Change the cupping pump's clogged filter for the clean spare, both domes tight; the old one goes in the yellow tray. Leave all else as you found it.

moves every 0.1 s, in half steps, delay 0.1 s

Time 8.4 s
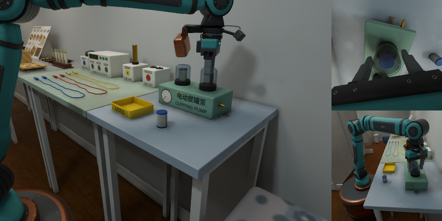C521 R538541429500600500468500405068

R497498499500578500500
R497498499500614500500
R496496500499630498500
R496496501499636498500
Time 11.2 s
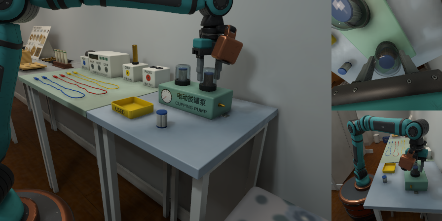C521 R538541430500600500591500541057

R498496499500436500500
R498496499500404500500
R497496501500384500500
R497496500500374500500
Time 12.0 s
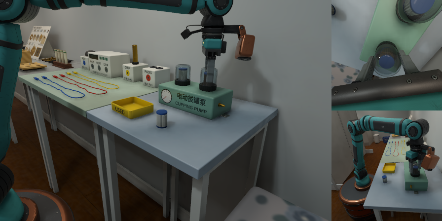C521 R538541429500600500498500600057

R498496500500368500500
R498496499500368500500
R497496501500370500500
R497496500500370500500
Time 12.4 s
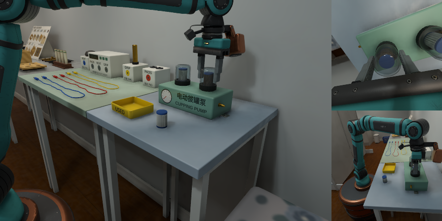C521 R538540429500600500428500569057

R497496500500370500500
R497496499500368500500
R498496501500370500500
R498496500500370500500
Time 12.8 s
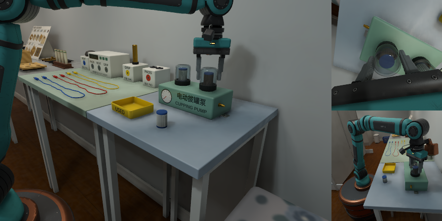C521 R538540429500600500400500498057

R498496500500370500500
R497496501500368500500
R497496501500374500500
R497496500500396500500
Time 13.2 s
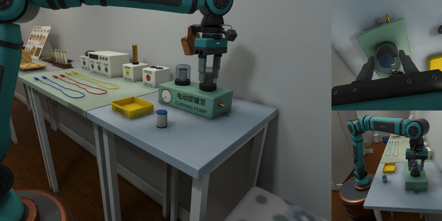C521 R538540429500600500431500428057

R497496500500424500511
R496496500500456500500
hold
hold
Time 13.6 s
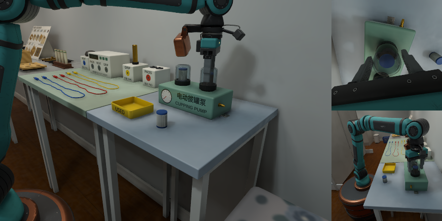C521 R538540430500600500467500406068

hold
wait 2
R497496499500538500500
R497496499500578500500
R497498499500614500500
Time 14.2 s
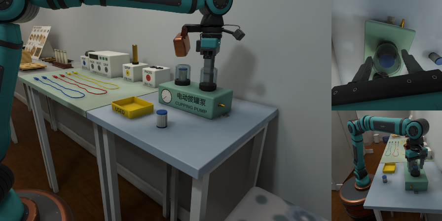C521 R538540430500600500464500407068

R497498499500630500500
R497498500500636500500
R497496500501638498500
R498496499501638498500
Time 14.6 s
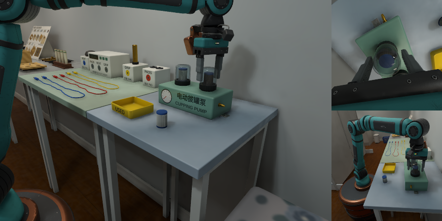C521 R538540429499600500411499454068

R498496499501638498500
R498496500500638500500
R496496501500638500500
R496496500500638500500
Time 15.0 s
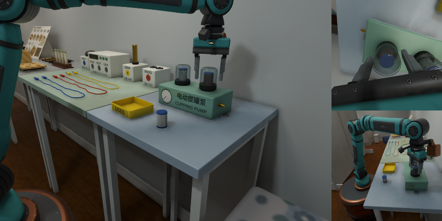C521 R538540430500600500406500535068

R497498499499638498500
R497498500499638499500
R497498501500638500500
R498496499500638500500
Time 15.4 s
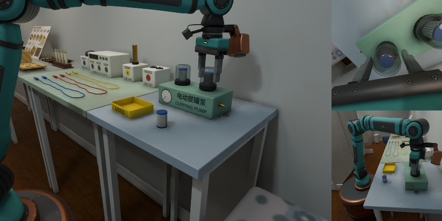C521 R538540430500600500462500593068

R498496500500638500500
R498496500500636500500
R496496499500634500500
R497496499500624500500
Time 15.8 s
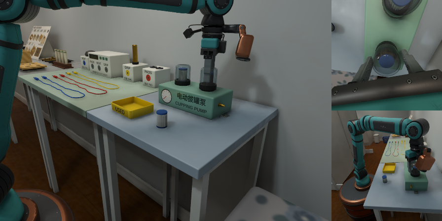C521 R538540430500600501542500591068

R497498500498608501478
R497498500499572501500
hold
hold
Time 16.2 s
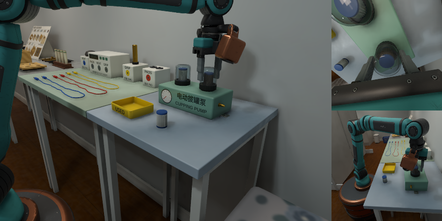C521 R538540430500600500589500546056

R498496499498496499500
R498496499500468500500
R498494499500436500500
R498494499500404500500
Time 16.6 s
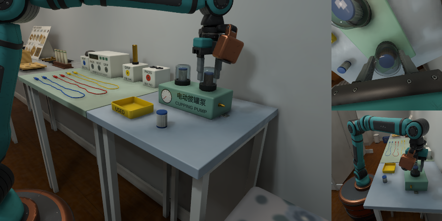C521 R538540430500600500589500546056

R497494501500384500500
R497492500500374500500
R497492500500370500500
R497490499500370500500
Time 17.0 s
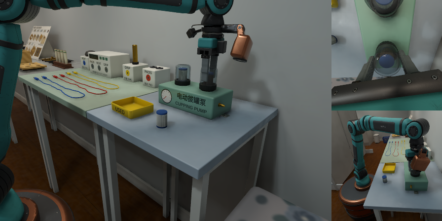C521 R538540430500600500544500590056

R498490499500370500500
R498490500500370500500
R498490500500370500500
R498490499501370498500
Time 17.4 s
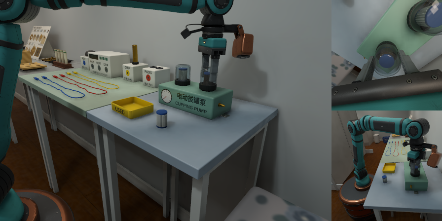C521 R538540429500600500469500595056

R497490501501370498500
R497490500500370500500
R497490500500368500500
R497490499502368499500
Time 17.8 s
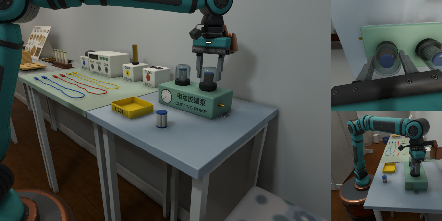C521 R538540429500600500411500545056

R498490501502368499500
R496490500500370500500
R496490500500370500500
R497490501502370501500
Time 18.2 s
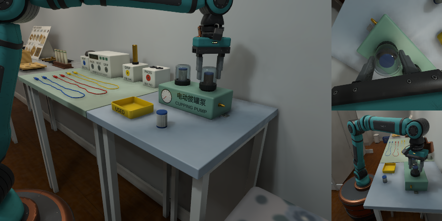C521 R538540429500600500405500469056

R497490501502374501500
R497490500500396500500
R497490500500424500500
R497492499501458502500
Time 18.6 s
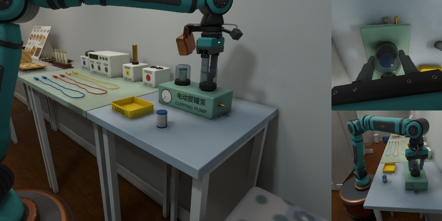C521 R538540429500600500451500413056

R497498499
hold
hold
hold
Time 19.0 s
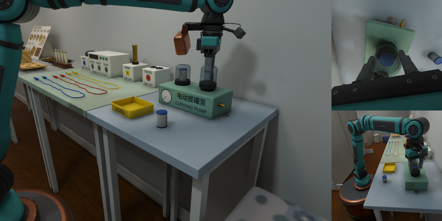C521 R538539429500600500468500405056

R498474501
R498450501
R497418499499504498500
R497404497499510498500
R493408486500514500500
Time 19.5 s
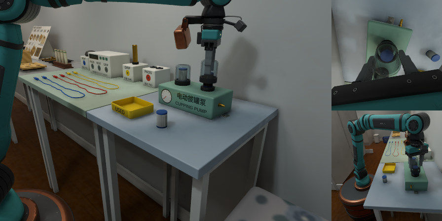C521 R538532430500600500467500406056

R488430468500514500500
R480468439500518500500
R473498414500522500500
R468520394500528500500
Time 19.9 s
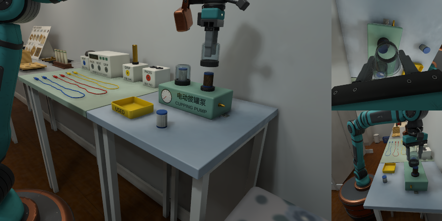C521 R537520425500600500459500409056

R466532385500534500500
R464546385498536501500
R467558389497536499500
R469576404497532500500
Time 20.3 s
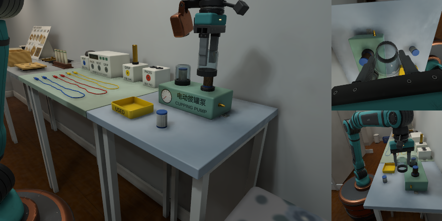C521 R532525406500600501443500418056

R474590419500528500500
R480606443500522500500
R487612463500518500500
R491604483
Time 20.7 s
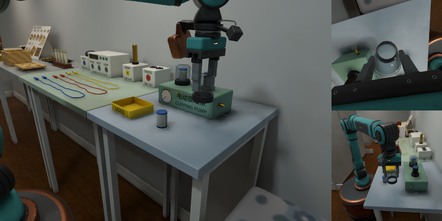C521 R528541391500600500429500429056

R496586493
R497562497
R496540499
R496520499
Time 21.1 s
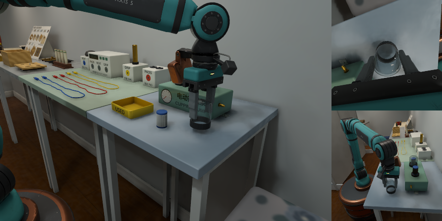C521 R527557389500600500426500433056

hold
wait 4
R500500500
hold
hold
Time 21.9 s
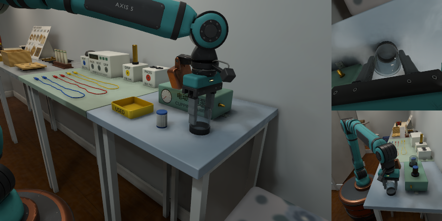C521 R527560389500600500426500433056

R499500499500500500522
hold
hold
hold
hold
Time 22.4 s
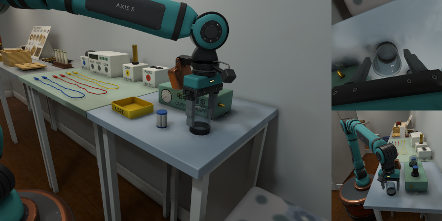C521 R527560389500600500426500433078

R497496500
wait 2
R497472500500502500500
R497444500501510499500
R497408503503534497500
R499386507507562492478
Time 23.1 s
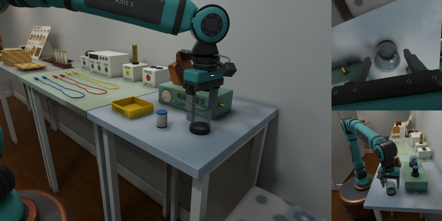C521 R527555389500600500424500435078

R502382527513590487500
R505392548520606480500
R507420573530614476500
R511444587540616473500
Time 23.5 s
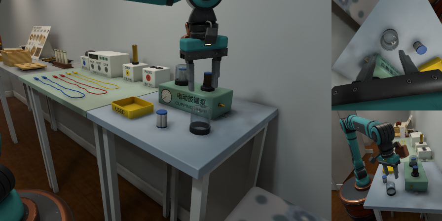C521 R528536394510599506402511483056

R512466601550616473500
R514478607557614474500
R518492615564606476500
R524504616565594478500
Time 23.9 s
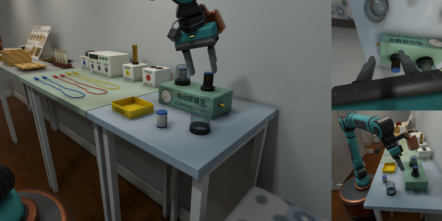C521 R531531411533592519417519553056

R536530603558572484500
R546550582545552487500
R547562554528530494500
R538556534
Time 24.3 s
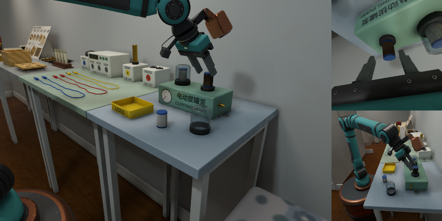C521 R537536428551581529449502586056

R525538519
R513522511501500498472
R505510504
hold
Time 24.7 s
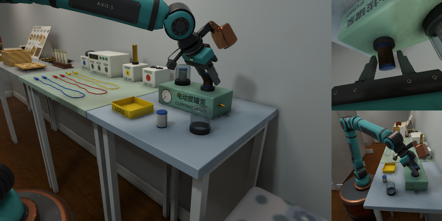C521 R542543432553579529452500588037

hold
hold
R498500499500498500496
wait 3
R498482499
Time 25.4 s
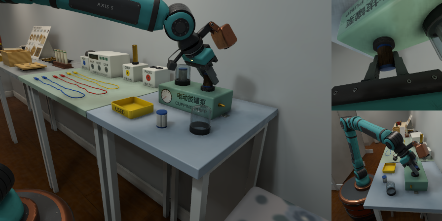C521 R542543432553579530451500587031

R498462499
R494436498500502500500
R488422498
R469432498501504498500
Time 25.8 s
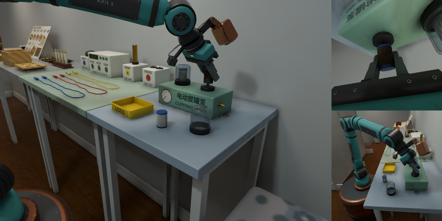C521 R542538432553579530451500587031

R447450496501504498500
R416478493500508500500
R392496491500510500500
R376510491500512500500
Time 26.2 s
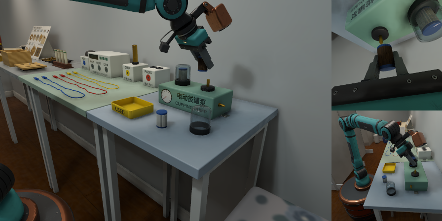C521 R535529431554579529454500589031

R370514490500514500500
R369516490500516500500
R369516489500514502500
R369516490500512502500
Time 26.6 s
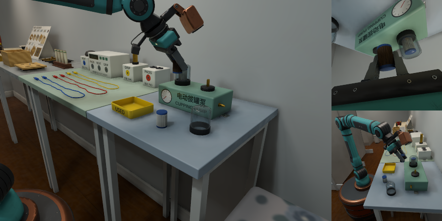C521 R513532430557579524461500592031

R370520489500510502500
R376534490
R384552491
R410570494
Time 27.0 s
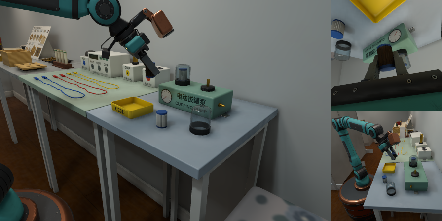C521 R491536428558579520467500594031

R436578494
R464572497
R482556498
R492532499
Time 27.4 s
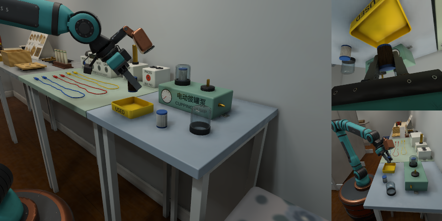C521 R479548427558579520467500595031

hold
hold
hold
R498522498
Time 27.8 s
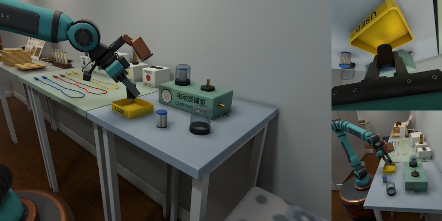C521 R478552427557579520467500595031

R498544498
R498556498
R498550498
R498536498500502498500
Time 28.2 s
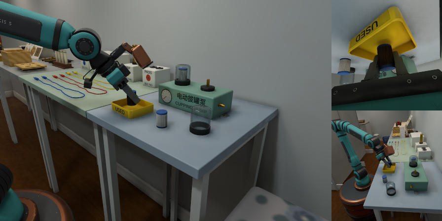C521 R478560427557579520467500595031

R498522498500502498523
R498510500
R498502500498500500500
hold
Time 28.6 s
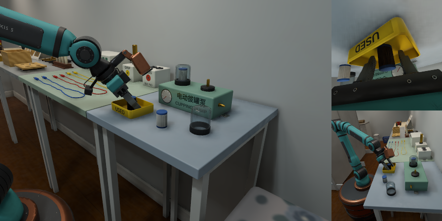C521 R478564427558579520468500595054

hold
hold
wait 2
R487482494
R473464489
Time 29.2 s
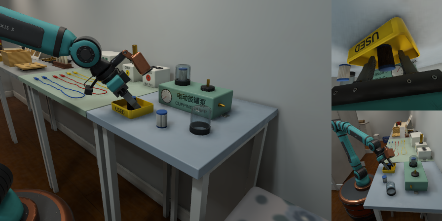C521 R478564427558579519468501595054

R458440483
R455430476500502500508
R468434464500504500500
R492446449502508500500
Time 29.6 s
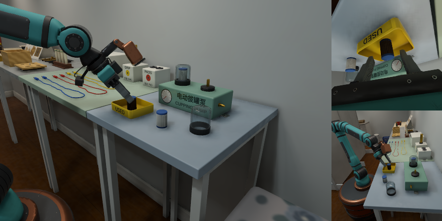C521 R471554424558579519468501595062

R528464431502512500500
R555478415500516500500
R572490404500518500500
R578494403500520498500
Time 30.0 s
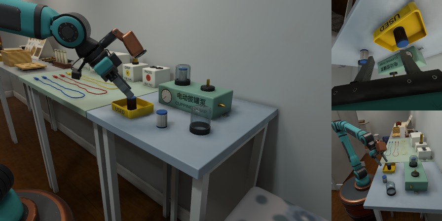C521 R476548412559579516475500597062

R577502409500518498500
R571508422500514498500
R559516447498510500500
R543518468
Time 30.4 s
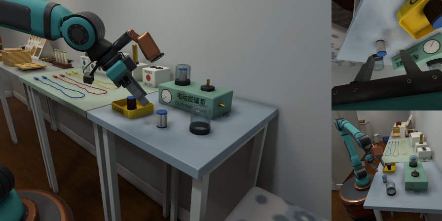C521 R489549398561579510485499599062

R525514485498504498500
R510506493500502498500
hold
hold
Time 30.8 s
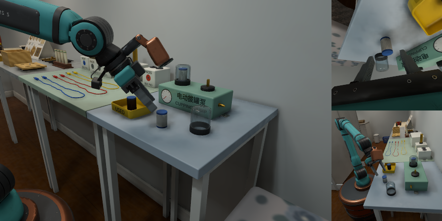C521 R494551395561578508487500599062

hold
R510514501500500500492
R524532504
R540552505
R547558507
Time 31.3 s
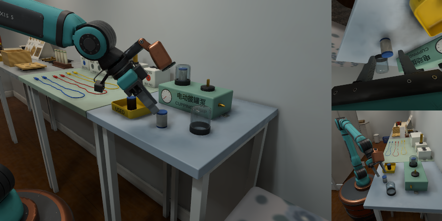C521 R496555395561579508487500599054

R540554505
R530540504
R518524503
R510514501500500500475
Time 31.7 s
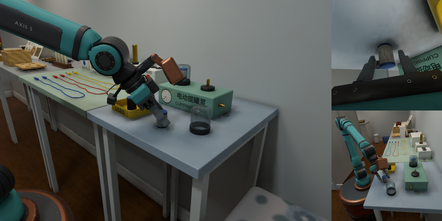C521 R503564396561579508487500599054

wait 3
R498496500500500500496
hold
hold
R498474500500498498500
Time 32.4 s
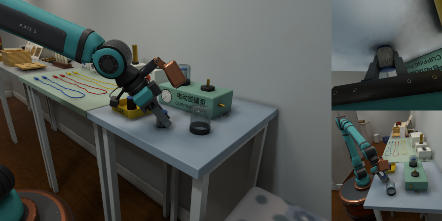C521 R505565397561579508487500599031

R498446500
R504408506500494498500
R511386513500488500500
R528378528500482500500
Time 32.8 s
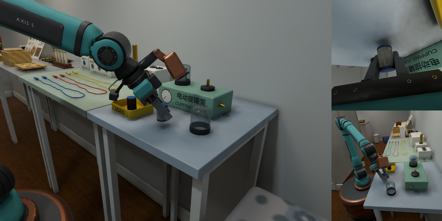C521 R505558397562578509486500599031

R544384544500478500500
R565402563500476500500
R580422576500472500500
R591446586502472500500
